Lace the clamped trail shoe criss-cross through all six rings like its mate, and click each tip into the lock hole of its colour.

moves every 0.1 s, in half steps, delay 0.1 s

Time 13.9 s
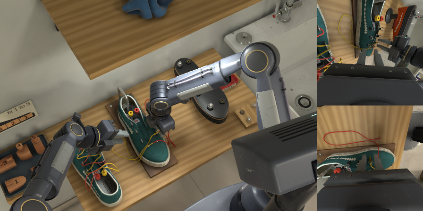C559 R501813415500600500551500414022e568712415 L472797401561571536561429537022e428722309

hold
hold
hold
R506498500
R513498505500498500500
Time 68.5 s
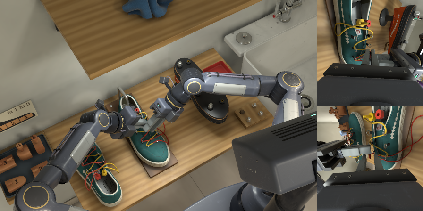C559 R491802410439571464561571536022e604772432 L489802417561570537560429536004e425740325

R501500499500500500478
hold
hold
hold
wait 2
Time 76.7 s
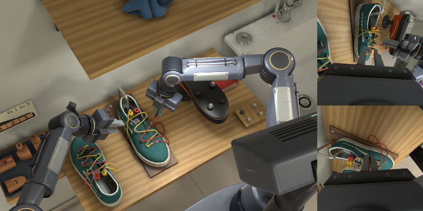C559 R499805428478597490587515453004e589742431 L469795410561570537560429536022e421740312

R463484491509432547500e531560509 L560500523
R459488486512434550500e527572508 L566504526
R458490485513436551500e514584506 L560508526
R458492485512438550500 L545514521
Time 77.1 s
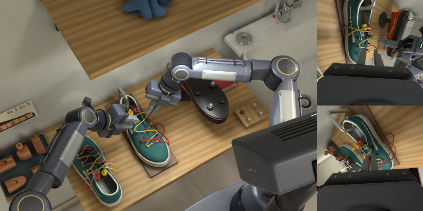C559 R491801426454586479588547501004e596753433 L481796415561570537560429536022e423739319

R459492486512444547500 L531518515
R469494488509458536500 L520516509500500500500
R482494492506472524500 L511510503
R492496494 L507504502
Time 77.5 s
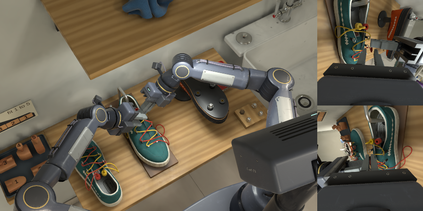C559 R483800424440572466564569533004e596769433 L487799419561571536560429536022e425740325

R497498497501496504500
hold
L500498497
hold
hold
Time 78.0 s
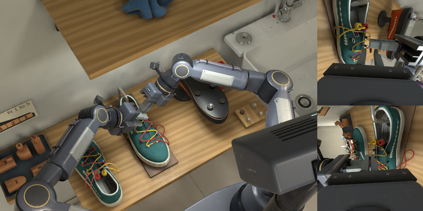C559 R483800424439570464560571536004e595772433 L488800419561571536560429536022e425740326

L500498497
R500498497
L500498497
hold
hold
L501498499
L501498499500500500478
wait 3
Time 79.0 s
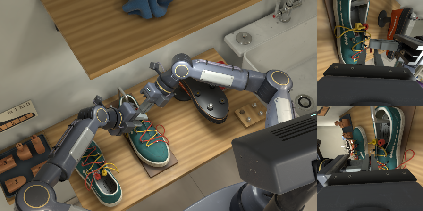C559 R482800424439570464560571536004e595771433 L487799419561571536560429536022e425740326

hold
hold
hold
hold
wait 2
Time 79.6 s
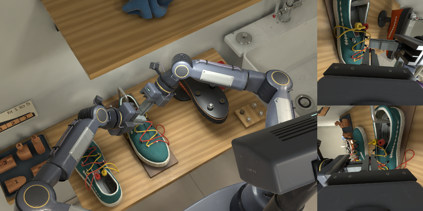C559 R482800424439570464561571536004e595771433 L487799419561571536560429537004e425740326

R501500499500498500518
hold
hold
hold
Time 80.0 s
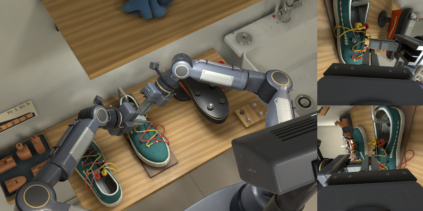C559 R482800424439570464560571537014e595772433 L487799419561571536560429537004e425740326

hold
hold
R504494499499502499500
R511488503497504497500
R520482509492512494500 L501498499497496500500
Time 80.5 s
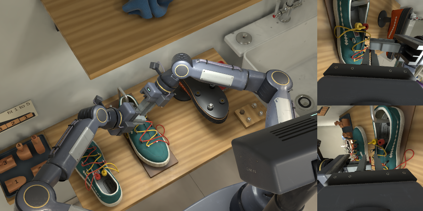C559 R483799424439571464561571535022e595771433 L487799419561571536560429536004e425740326

R525478512483524488500 L501500501491488503500
R528476512476536481500e524474499 L498502504483474505500
R529480511468548475500e521466499 L498504507473460506500
R528484509464552474500e521464499 L498504510464450506500
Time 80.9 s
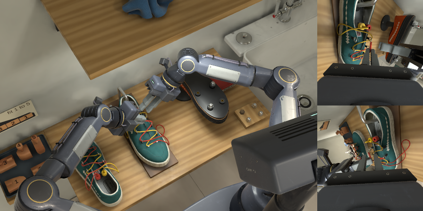C559 R488795427439572467573567512022e599767433 L487800419554575537556434550004e427735327

R528486509462554472500e517460498 L497504511460442508500
R527486511462556472500e518462496 L495504513459438509500
R525484509465554472500 L495502513459438509500
R527486508465554472500 L495504513457438507500
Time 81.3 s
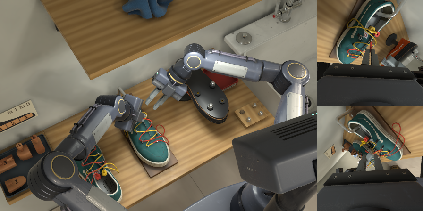C559 R494792429442575470580548464022e604758432 L486801422535588532530457585004e440718335

R527484508462554472500 L495504513457436507500
R528484509462554472500 L497508508460438510500
R527484511462554472500e506462492 L498514507462438512500
R525486509465552472500e506466492 L498520504469440513500
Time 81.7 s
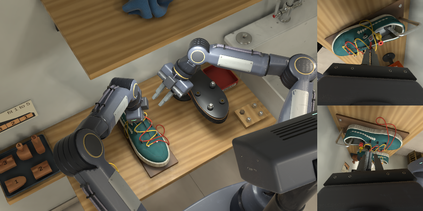C559 R500789432446579472564517425022e607748431 L486803425517597516488486598004e454711346

R522486506467550474500e503466492 L499526501474444516500
R520486506472542480500e502470493 L499524499480454516500
R514492503481528485500e502484496 L499520499488468514500
R507494502489516491500 L499510499494482508500
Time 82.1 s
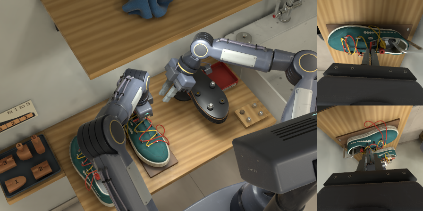C559 R504787434450581471536489407022e609741429 L485808426503600502453500588004e466712356

R503496497496506496500 L500504497
R500498497
L500498497500500500500
hold
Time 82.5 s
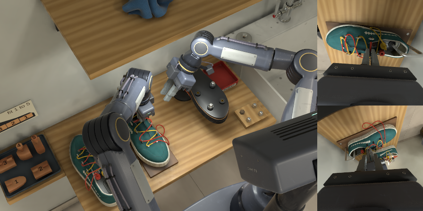C559 R505787434451582470532485406022e609740428 L485809426500600500449500586004e469713358

hold
R500498497494510497500 L496500496
R500498497487524493500 L493500493
R500498497476540487500 L489498491
R500498497468554481500 L486498488
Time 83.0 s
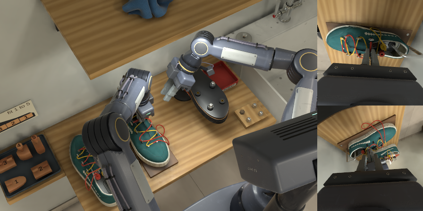C559 R505787434451582471524480405022e609738428 L485809425500600500449500586004e469713358

R500500497464560476500e493476493 L482498487
R500498497465560478500 L481500485
R499498499472546482500 L486500488
R500498497480532488500 L490498493500500500518
